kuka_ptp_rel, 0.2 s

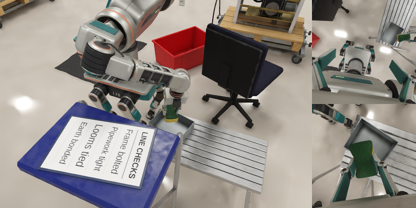R joints -21 116 29 118 -87 74 73, 485 -367 700, -19 21 -96, 85 53 -5, 45. L joints 156 4 -69 88 -107 143 -139, 418 -22 1112, 0 0 -100, 0 -100 0, 144. Torso joints 106. Camera 756 -1162 1556, -29 66 -69, 92 40 0

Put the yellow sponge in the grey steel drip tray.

R: PTP_REL {A1 -7.96, A2 4.77, A3 1.81, A4 -0.27, A5 -1.23, A6 -7.03, A7 -1.65}
R: GRIP(42.8)
L: PTP_REL {A1 -0.26, A2 0.06, A3 -0.07, A4 0.06, A5 0.00, A6 -0.11, A7 0.02}
